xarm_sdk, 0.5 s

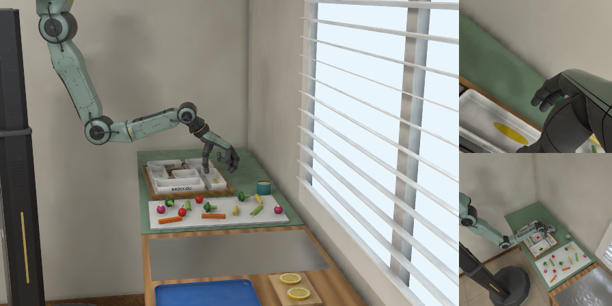R 615 -239 76, 0 0 -100, 97 -26 0, 75, tips 20 8 149, 31 103 150, 8 103 150, -14 50 73. Base. Camera -382 -2372 743, 43 87 -25, 90 -44 0
arm.set_servo_cartesian([615.2, -238.7, 75.8, 179.9, -0.2, 75.0])
arm.set_gripper_position(555)
arm.move_thumb(19.7, 8.4, 148.8)
arm.move_index(30.7, 102.5, 149.8)
arm.move_middle(8.5, 103.1, 149.8)
arm.move_ring(-13.6, 50.2, 73.5)
base.move(0.0, 0.0, 0.0)

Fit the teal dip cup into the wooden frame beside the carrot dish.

arm.set_servo_cartesian([699.3, -339.0, 78.9, 180.1, 0.0, 64.3])
arm.set_gripper_position(553)
arm.move_thumb(19.7, 8.9, 148.8)
arm.move_index(30.6, 103.1, 149.7)
arm.move_middle(8.4, 103.4, 149.9)
arm.move_ring(-13.6, 48.0, 79.6)
base.move(0.1, 0.0, 0.0)
